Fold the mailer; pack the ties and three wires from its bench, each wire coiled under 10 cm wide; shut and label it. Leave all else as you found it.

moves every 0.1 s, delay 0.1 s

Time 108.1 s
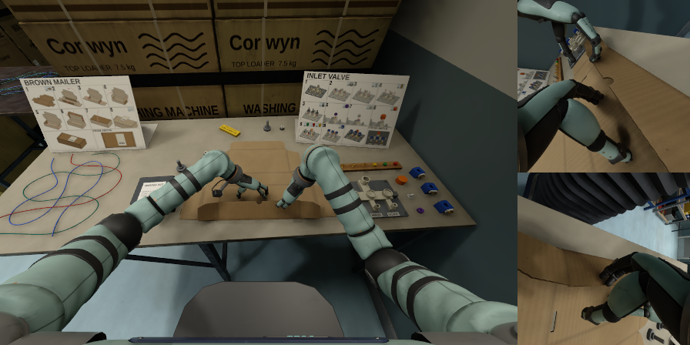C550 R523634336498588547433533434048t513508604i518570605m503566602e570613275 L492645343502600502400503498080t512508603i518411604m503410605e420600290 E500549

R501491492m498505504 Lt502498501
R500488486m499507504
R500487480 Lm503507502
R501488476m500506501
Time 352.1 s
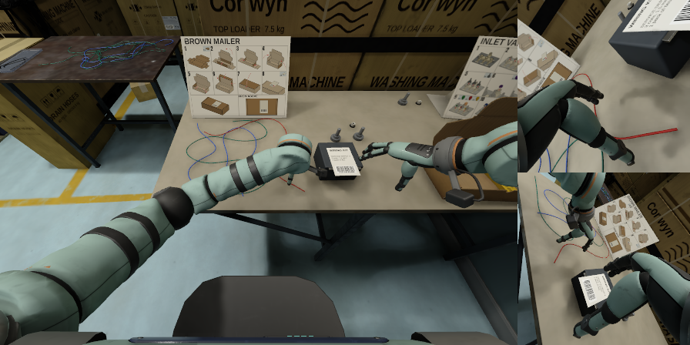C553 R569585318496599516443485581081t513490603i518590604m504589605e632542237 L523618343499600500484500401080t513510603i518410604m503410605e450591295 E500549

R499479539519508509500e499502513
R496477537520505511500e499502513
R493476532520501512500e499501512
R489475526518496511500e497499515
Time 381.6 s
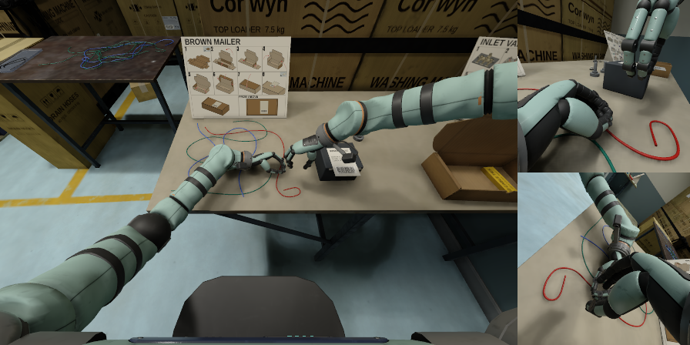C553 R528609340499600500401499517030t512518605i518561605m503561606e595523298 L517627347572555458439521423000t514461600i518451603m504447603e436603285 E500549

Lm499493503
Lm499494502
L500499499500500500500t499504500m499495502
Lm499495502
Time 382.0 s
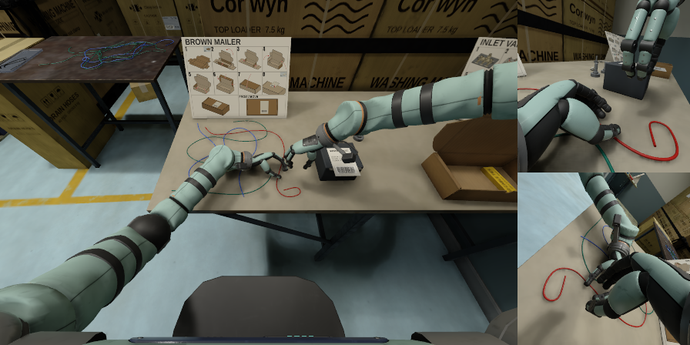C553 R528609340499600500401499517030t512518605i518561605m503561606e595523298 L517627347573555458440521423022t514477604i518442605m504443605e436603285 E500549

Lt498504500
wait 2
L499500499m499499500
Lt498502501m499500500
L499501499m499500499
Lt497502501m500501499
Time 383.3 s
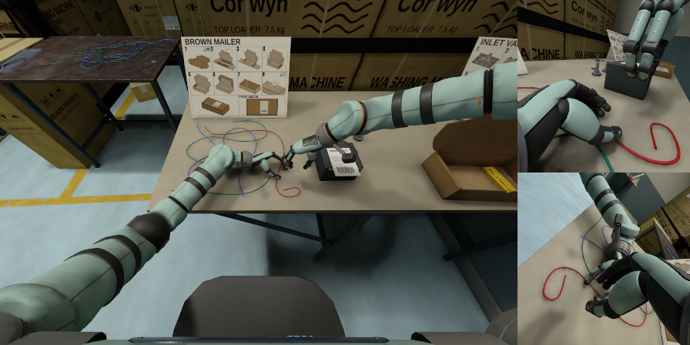C553 R528609340499600500401499517030t512518605i518561605m503561606e594523298 L517627347573555458441517421029t513482605i518440605m503439605e434603284 E500549

L496490503492504505500t501502500
L494495503496511503500t502502500i500496500m500496500
L494499502500515500500
L497502500504514497500t502500500
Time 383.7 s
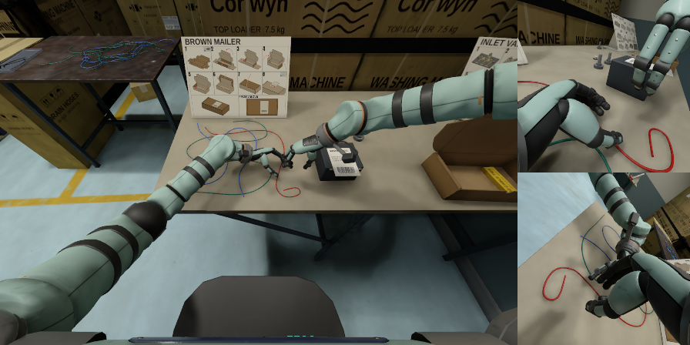C553 R528609340499600500401499517030t512518605i518561605m503561606e595523298 L516624348566555448437503423037t511487605i518437605m503436605e435597291 E500549

L499505498506512494500i500499500
L500506497506509494500
L500505497506505495500
hold
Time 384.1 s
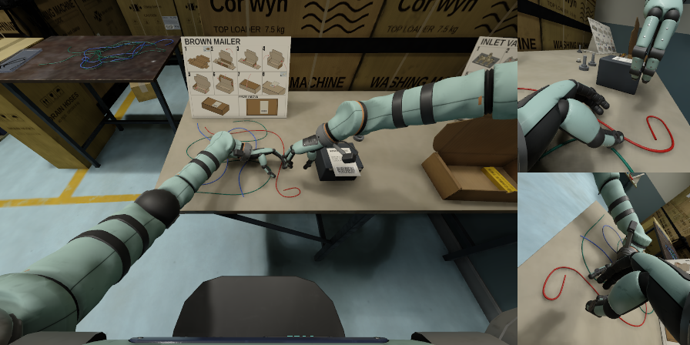C553 R528609340499600500401499517030t512518605i518561605m503561606e594523297 L515627348559554440424513436039t513487605i518435605m503435605e443592294 E500549

L499500498501501500500
Lt497501499
hold
R499500498500502500500t500502500i500498500m500498500
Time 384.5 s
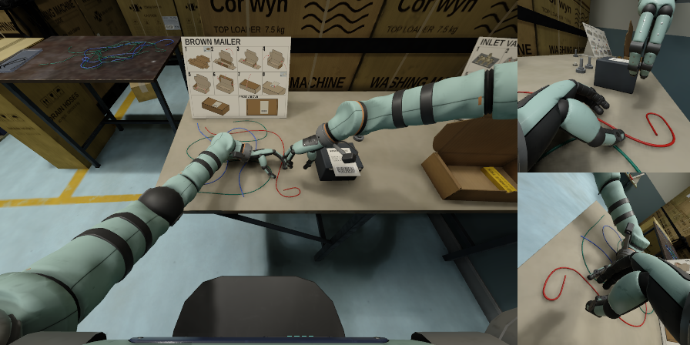C553 R528609340499600500401499517030t512518605i518561605m503561606e595523298 L515627348559554441423517439038t515486605i518435605m503435605e444591295 E500549

R494509492500510500500t501506499m500498499 Lt496502500m500499501
R488519486500518500500t500502500m500498500 L499500498t495501500
R486522483500522500500m500499500 Lt495501500
R487521483500523500500
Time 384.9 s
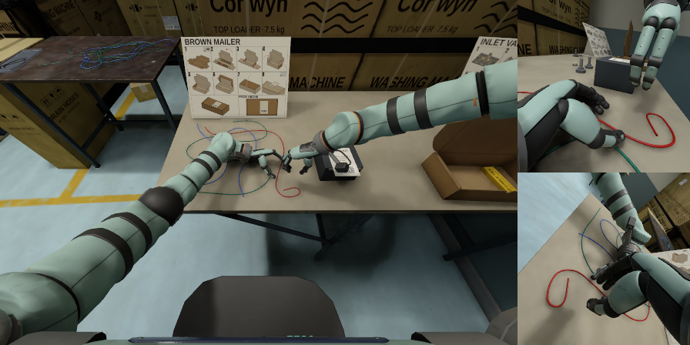C553 R525614337499600500405499531025t513521604i518559605m503559605e590520299 L515627348559555441423517439039t515487604i518435605m503435605e444591295 E500549

R489517486500523500500 Lt494502500
R493514490500521500500e469498509
R497515494501513500500e489510507
R499517497501500499500t500497500i500502500m500503500e504519506 Lt493503500
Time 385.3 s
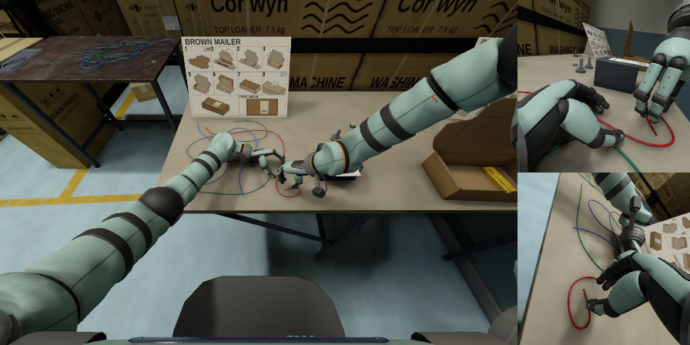C553 R521622331499600500421499561026t513520605i518559605m503559605e575515304 L515627348559554441423517438039t515486604i518435605m504434606e445591295 E500549

R497511499500477500500t500492500i500508500m500508500e524526502
R497503500500455500500
R501500501501446499500t500494500 Lt492504500
R503500503501445499500t499495500
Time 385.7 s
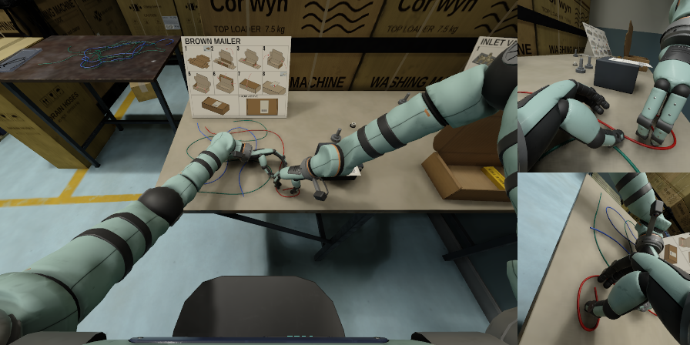C553 R519627330499600500406499534036t513515605i518565605m503564605e582526305 L515627348559554441423517438039t514486604i518435605m503434606e444591295 E500549

R502500503500444500500m500502500
R500500501500444500500t499499500 Lt492504500
R498500501500444500500
R498500501500444499500 Lt491503500
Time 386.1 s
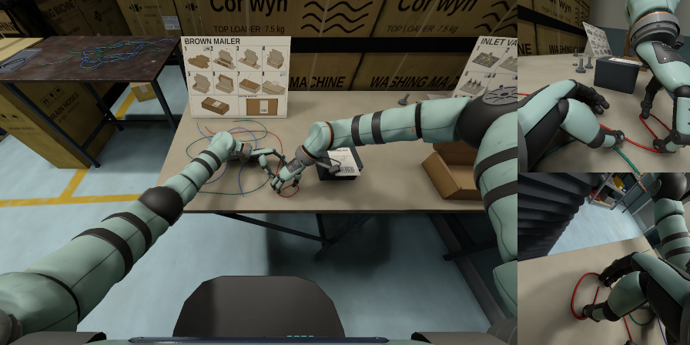C553 R520627331499600501412500453043t513511605i517567605m503566605e584542306 L515627348559555441423516438040t514487605i518435605m503434606e444591295 E500549

R498500501500444499500m501501500
R498499501500444499500
R498499501501444498500 Lt491504499
R498499501501444498500t499500500 Lt490505499
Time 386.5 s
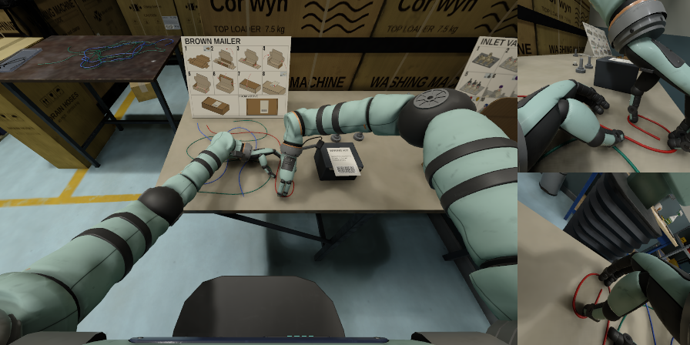C553 R519627332498600500476500403043t513512605i518567605m504567605e564545311 L515627348559554440423516438039t514486605i518435605m503434606e444591295 E500549

R499499501501444498500m499500500e455490497
R500499500501444499500 Lt494500500i500503500m500504500
R501499500501444499500i501499500 L499501498501500500500t498497499m500502499
R501499501501444498500 L498501497501501499500t499487498i500509499m500505499
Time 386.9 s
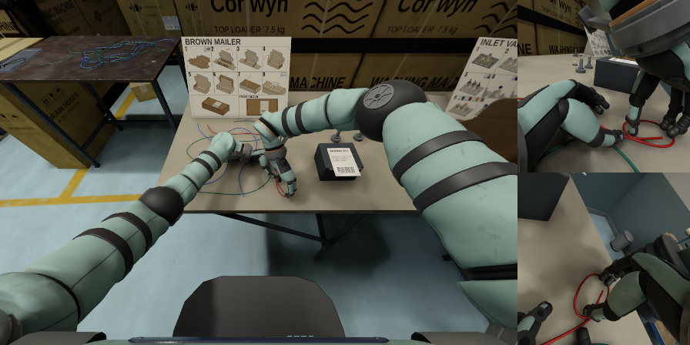C553 R518628332498600500557501418042t513512605i517567605m503567605e546541311 L515627348559554440423517438038t514486605i518435605m503434606e445591295 E500549

R501499501501443499500t499500500 L499501497502501499500t500479495i500513497m500508498
R501498500501443499500 L499500497
R501498499501444499500m501500501 L499500498501500500500t500488497i500506499
R500498499501444499500t498499500 L499500498500500500500t499514503i500491502m500499501
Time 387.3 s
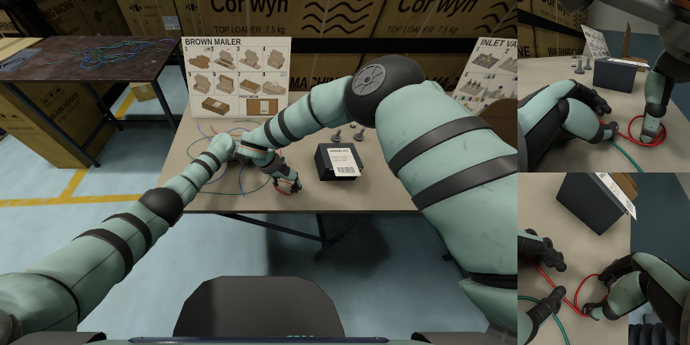C553 R519628332499600500599501488041t514513605i518566605m503567605e539531309 L515627347559555441422519440013t514469602i518448603m504439605e444592295 E500549

R500498499501444500500 Lm499498501
R500499499500452500500t498498499m500501500 Lt499515503
R500499499500474500500 Lm499498501
Rt499499500 Lt498505500
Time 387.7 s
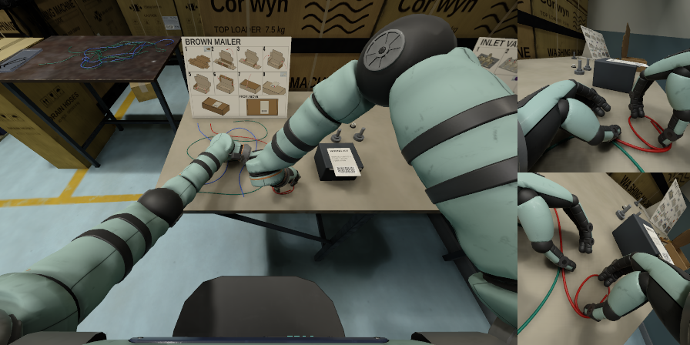C553 R519628332499600500577500564041t512513605i518566605m504566605e539522306 L514627347559554441422520440027t514479604i518440605m504439605e444592295 E500549

Rt500499500
R500499499500500500500i499501500 L500498499500500500500t498505500m500497501
Lt497505501
Lm500499500
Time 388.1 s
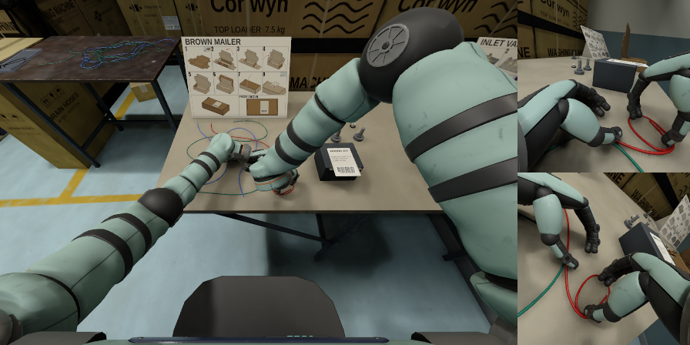C553 R518628332499600500572500569042t512512604i518566605m504567605e539521306 L514627347559554441422520440031t514482604i518439605m503438605e444592295 E500549

L500499498m500501500
Rt501499501 Lt497503500
Ri501501500
R501498500500498500500 L500501497t496503500
R501498500500492499500 L500502497
R500499500500474499500
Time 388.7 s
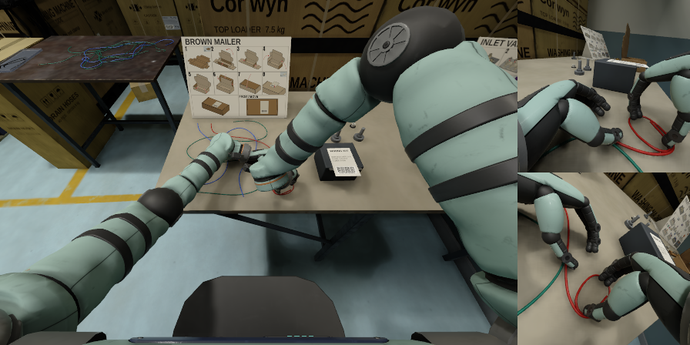C553 R518627332499600500572501570042t513512605i518566605m504567605e539521306 L514627347560554441422520440032t514483604i518439605m503438606e444592295 E500549

R500499499500459500500 L501501497
R501499498500470500500 Lt495504500m500501499
R501499498500488500500t499500499 Lt494504500
R501499499 Lt494504500
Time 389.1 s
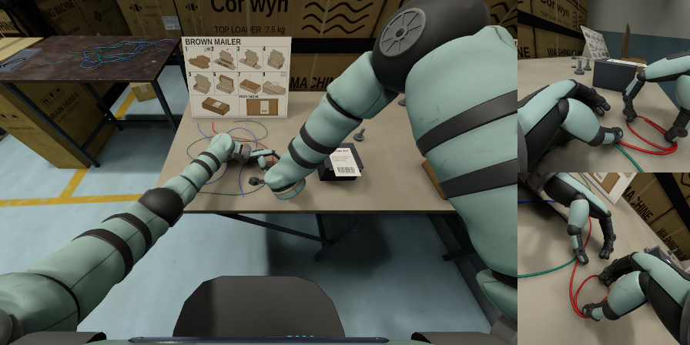C553 R518627333500600500536500593043t514512605i518567605m504567605e541517305 L514627347559554441422519440031t514482604i518439605m503438606e444592295 E500549

hold
Lt493504500
R501499499500504500500t499502500i500497500m500497500
R501499500500521501500t499505500i500495500m500495500 Lt493505500
